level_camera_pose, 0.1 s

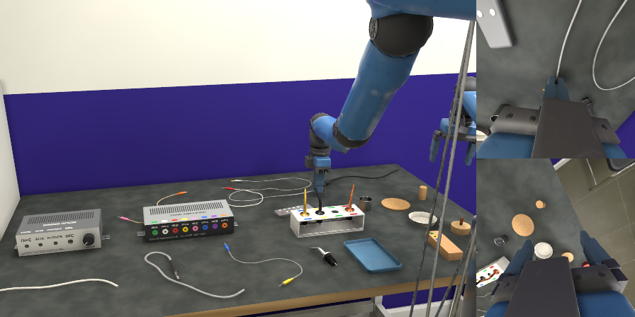R 644 513 1425, -3 98 17, 99 5 -13, 94. L 265 658 1536, 0 100 0, -12 0 99, 6. Base. Camera 688, 0 34 94, 100 0 0
R661628606497598517599505487094 L566665634500600500488500599006 B500500500

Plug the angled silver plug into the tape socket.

L574660635500600500513500599000
